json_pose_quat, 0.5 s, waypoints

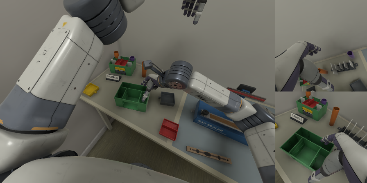R 461 67 155, -18 44 -88, 98 18 -12, 96, tips 15 -12 123, 24 105 124, 6 106 125, -10 40 66, -22 39 60. L 639 -82 438, 0 0 -100, -100 0 0, 96, tips 15 12 123, 21 -106 124, 4 -106 125, -13 -107 122, -28 -104 102. Base. Head 14 49. Camera 126 19 534, 64 16 -75, 24 -97 0
{"right": {"position": [0.461, 0.067, 0.155], "rotation": [0.221, -0.632, -0.734, -0.112], "gripper": 0.096, "thumb": [0.015, -0.012, 0.123], "index": [0.024, 0.105, 0.124], "middle": [0.006, 0.106, 0.125], "ring": [-0.010, 0.040, 0.066], "little": [-0.022, 0.039, 0.060]}, "left": {"position": [0.639, -0.082, 0.438], "rotation": [0.000, 0.707, -0.707, -0.001], "gripper": 0.096, "thumb": [0.015, 0.012, 0.123], "index": [0.021, -0.106, 0.124], "middle": [0.004, -0.106, 0.125], "ring": [-0.013, -0.107, 0.122], "little": [-0.028, -0.104, 0.102]}, "base": [0.000, 0.000, 0.000], "head": [0.240, 0.851]}

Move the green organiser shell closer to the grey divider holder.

{"right": {"position": [0.470, 0.117, 0.130], "rotation": [0.124, -0.703, -0.690, -0.125], "index": [0.024, 0.106, 0.124], "middle": [0.005, 0.106, 0.125], "ring": [-0.010, 0.040, 0.067], "little": [-0.021, 0.039, 0.060]}, "left": {"rotation": [0.000, 0.707, -0.707, 0.000]}, "head": [0.238, 0.851]}
